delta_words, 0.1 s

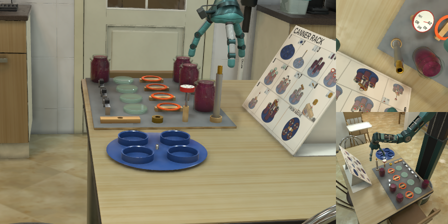R 163 305 1506, 0 100 0, -21 0 98, 148, tips 0 -84 153, 73 42 153, -73 42 153. Base. Camera 509, 2 30 95, 100 -5 0

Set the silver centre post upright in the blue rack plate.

R right 1 down 1 away 4 tipaway 0t500501500i499499500m501499500 B500500500
